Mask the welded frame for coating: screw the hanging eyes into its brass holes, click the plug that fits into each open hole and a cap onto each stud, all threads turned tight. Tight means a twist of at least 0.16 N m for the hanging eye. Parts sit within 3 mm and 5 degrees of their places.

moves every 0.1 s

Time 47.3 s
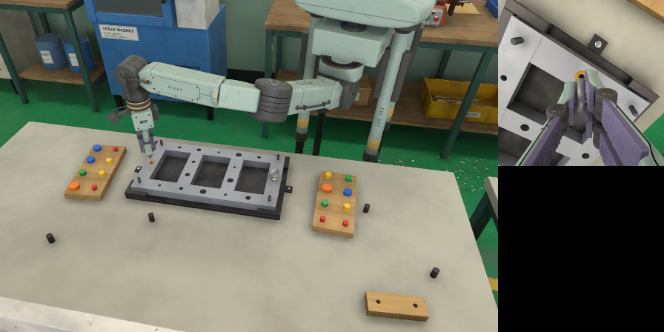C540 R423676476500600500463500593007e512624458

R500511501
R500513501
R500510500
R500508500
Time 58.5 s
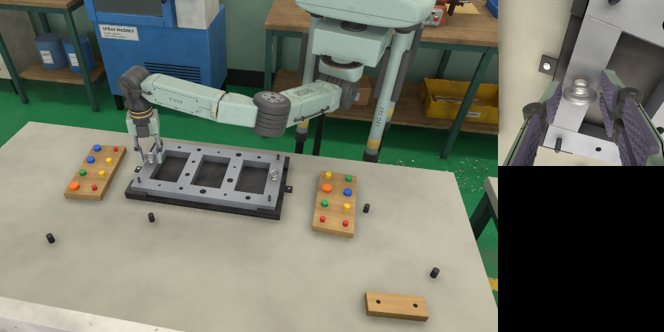C540 R424684476500600500599500514042e511633456

R500500500501442500500
R500500500501442500500
R500499499500443500500
R500499500500442500500
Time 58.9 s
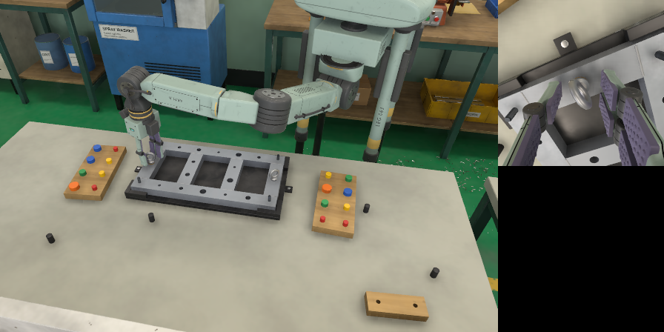C540 R424684476500600500556500583042e512630456

R500500500500443500500
R500501500500442500500
R500500500500442500500
R500500500500442500500
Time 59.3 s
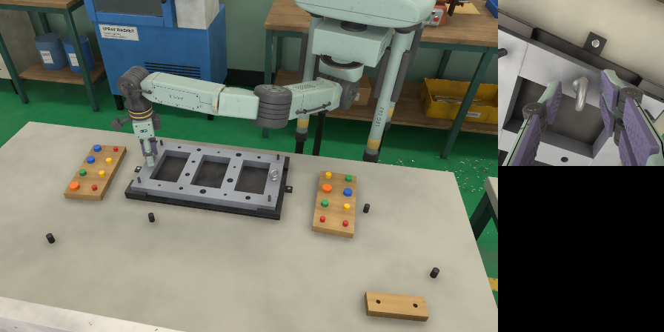C540 R424684476500600500466500594042e512627457

R500499500500444500500e501496501
R500500500500443500500
R500500500500443500500
R500500500500443500500
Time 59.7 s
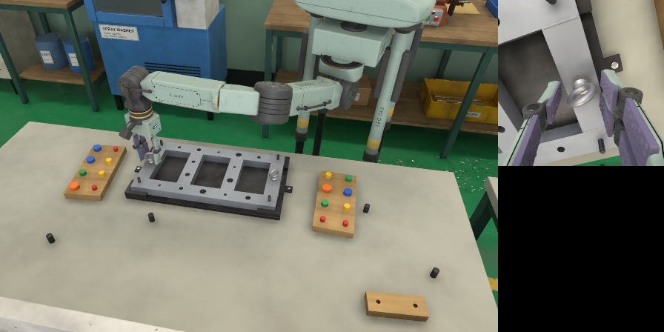C540 R424684476500600500408500539042e512625457

R500500501500443500500
R500500500500443500500
R500500500500443500460
R500499500500443500460
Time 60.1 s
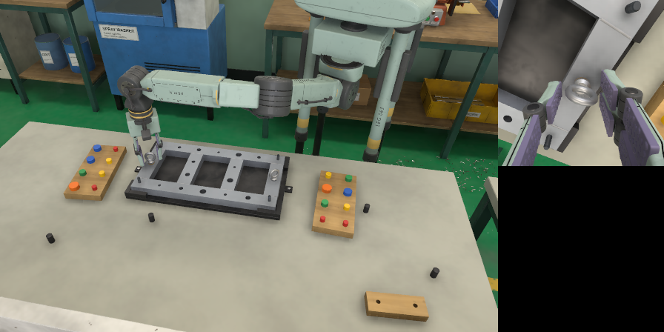C540 R424684476500600500405500469042e512621459

R500500500501447500460
R500500500501467500500
R500500499500490500500
R501500500500506500500
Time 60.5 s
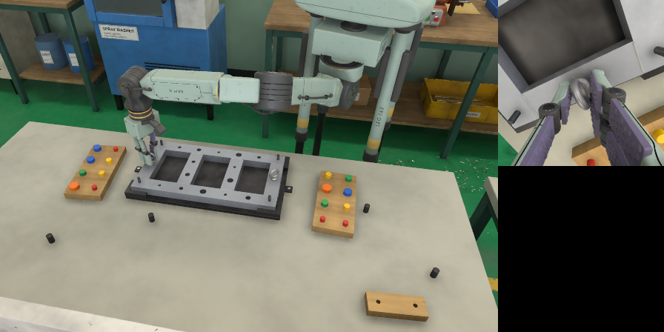C540 R423684476500600500439500421015e513619460

R501500500500513500500
R500500500500521500500
R500500500500530500500
R500500500500541500500
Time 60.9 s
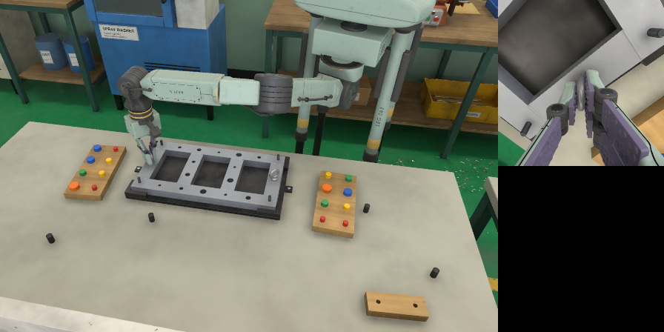C540 R424684476500600500419500442008e513621459

R500500500500551500500
R500500500500555500500
R500500500500556500500
R500500500500557500500
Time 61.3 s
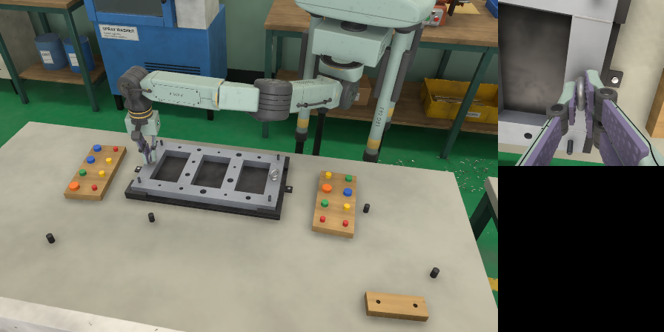C540 R424684476500600500401500514007e512624458

R500500500500557500500
R500500500500556500500
R500500500500555501500
R500500500500556501500
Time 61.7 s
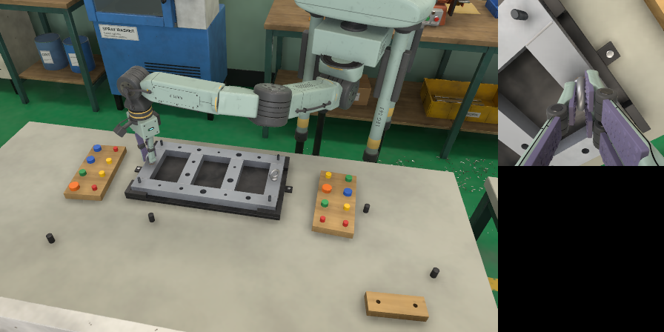C540 R424684476500600500442500581007e512627457

R500500500500556500500
R499500500500555500500
R499500500500555500500
R499500500500556500500
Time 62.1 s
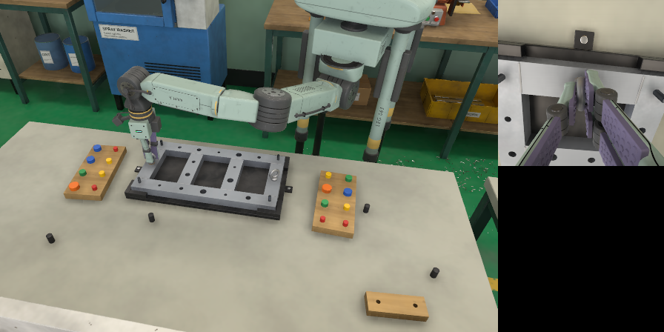C540 R424684476500600500509500600007e511630456

R500500501500556500500
R500500501500556500500
R500500501500556500500
R500500500500557500500
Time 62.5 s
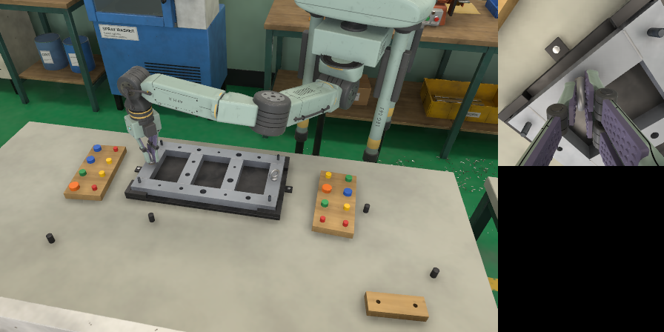C540 R424684476500600500584500555007e511633456

R500500501500556500500
R500500501500556500500
R500500501500556500500
R500500501500557500500
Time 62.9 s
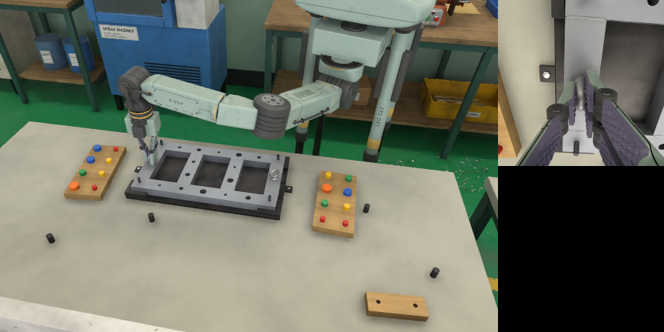C540 R424684476500600500597500477007e511635455

R500500501500556500500
R500500501500556500500
R500500501500557500500
R500500501500556500500
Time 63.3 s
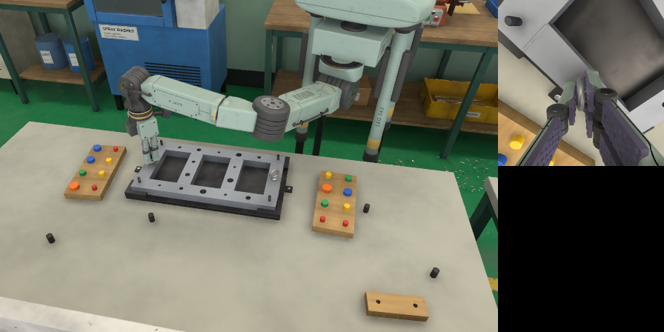C540 R423684476500600500551500414007e511636455

R500500501500553500500
R501500500500534500500
hold
hold
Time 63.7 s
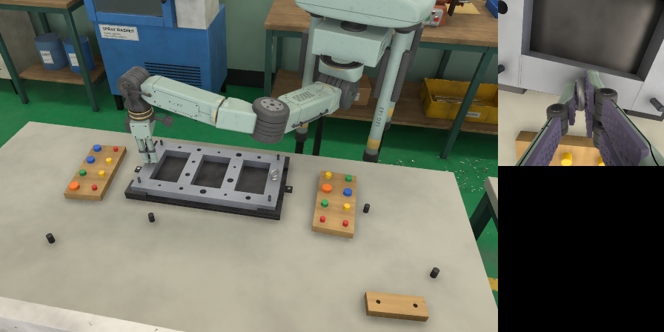C540 R423684476500600500503500400007e510637455

hold
R500500500500497500534
R500500500500493500500
R500500500500486500500
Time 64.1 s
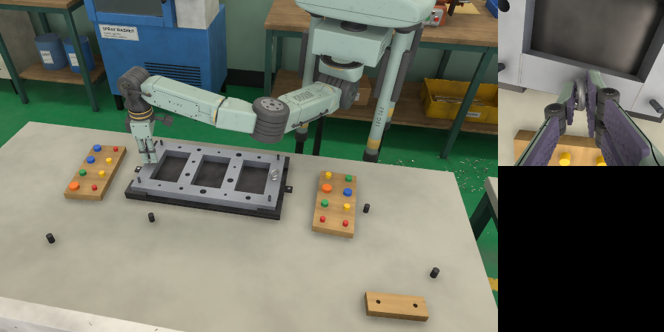C540 R423684476500600500507500400014e510637455

R501500500500477500500
R500500500500463500500
R500499500500450500500
R500499500500443500500
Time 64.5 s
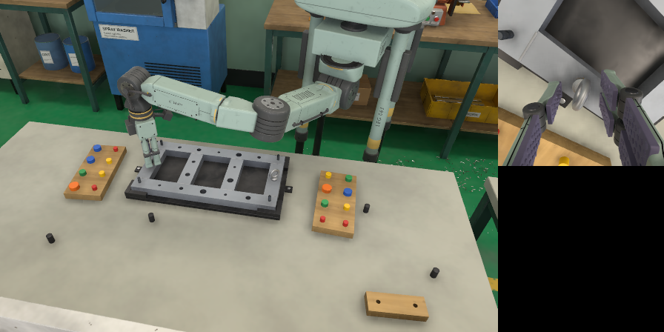C540 R424684476500600500554500416042e511636455

R500500500500443500500
R500501500500442500500
R500500500500443500500
R500500500500444500500
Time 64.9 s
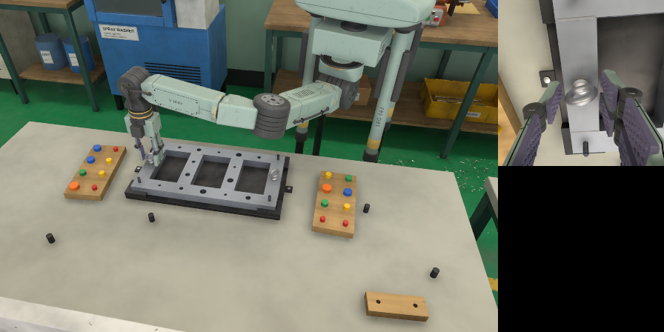C540 R424684476500600500596500473042e511634455

R500500500500443500500
R500500500500443500500
R500500500501443500500
R500500500501443500500
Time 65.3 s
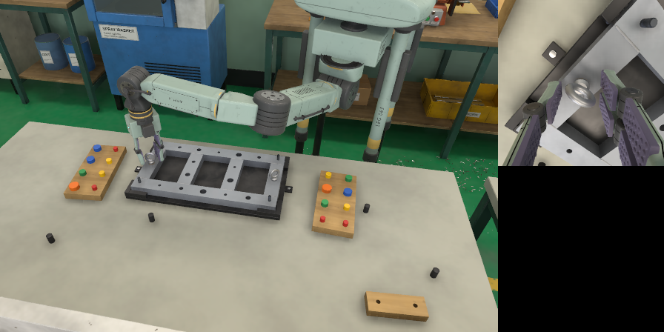C540 R424684476500600500585500552042e511632456

R500500499500442500500e501497500
R500499500500443500500
R500500501500442500500
R500500500500442500500
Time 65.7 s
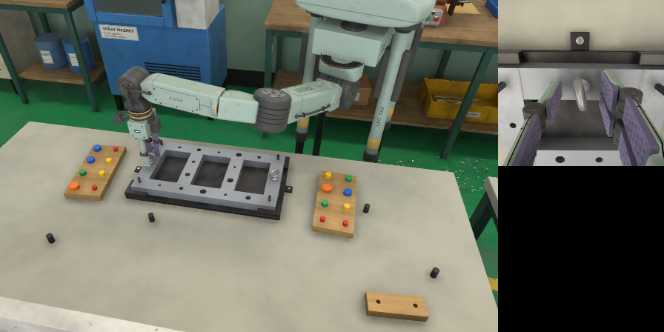C540 R424684476500600500508500600042e512630456

R500500500500443500500
R500500500500443500500
R500500500500443500500
R500500500500443500500
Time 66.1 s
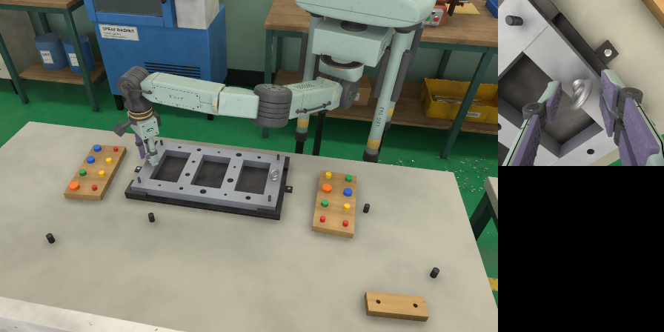C540 R424684476500600500432500573042e512627457

R500500500500443500500
R500499500500443500500
R500500500500442500500
R500500500500443500500
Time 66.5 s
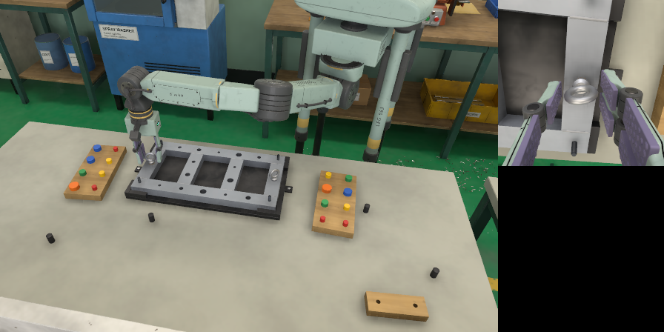C540 R424684476500600500400500499042e512623458

R500500500501443500460
R500499500500443500460
R500500500500447500460
R500500500500467500462
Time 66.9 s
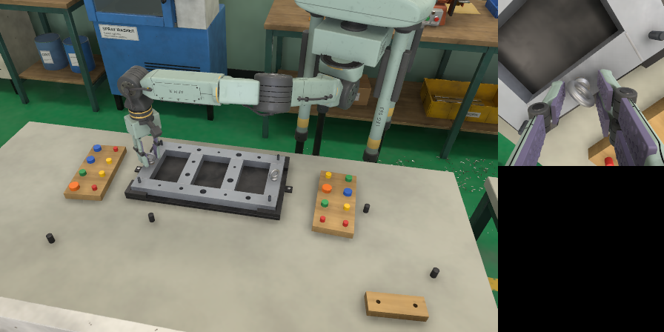C540 R424684476500600500431500427031e512620460

R500500499500490500500
R500500500500505500500
R501500500500512500500
R500499500500521500500
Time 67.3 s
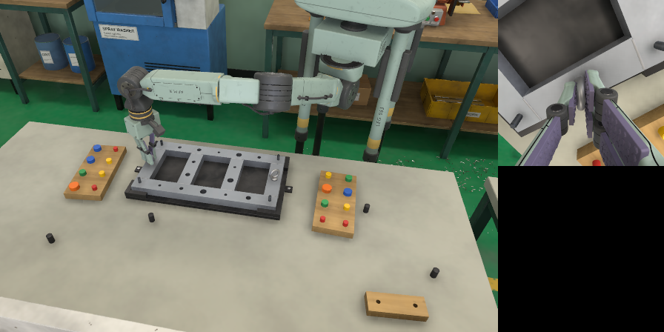C540 R423684476500600500433500426008e512620460

R500499500500531500500
R500499500500542500500
R500499500500551500500
R500499500500555500500
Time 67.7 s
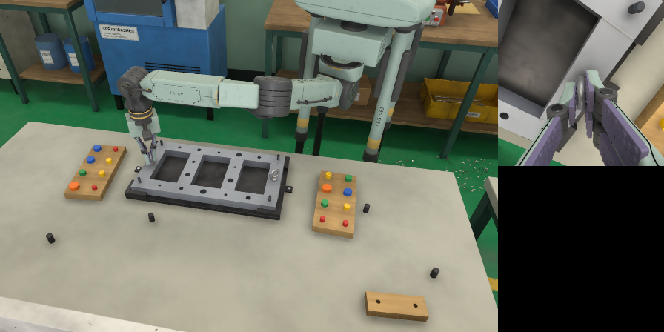C540 R424684476500600500403500474007e512622459

R500499500500556500500
R500499500500557500500
R500499500500556501500
R500499500500555500500
